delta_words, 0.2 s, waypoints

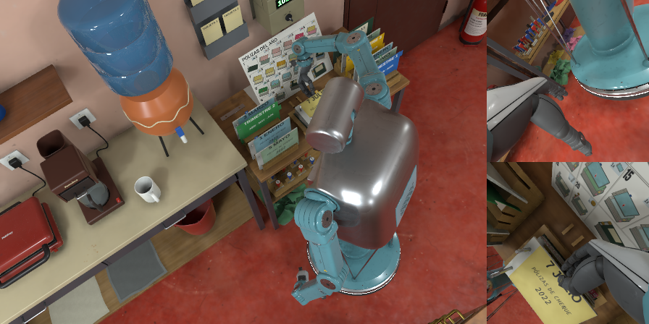R 61 1521 1168, 47 45 -76, -44 86 25, 12, tips 18 37 121, 21 67 127, 4 63 127. L -44 1921 384, 1 99 -14, 7 -14 -99, 96, tips 15 12 123, 21 -106 124, 4 -106 125. Base. Camera 2327, -15 87 48, 99 17 0

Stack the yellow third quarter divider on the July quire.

R left 4 up 32 away 9 tipaway 6 tipleft 4 close 1t500499500i500499500m500499500 L right 0t500500500 B500500500
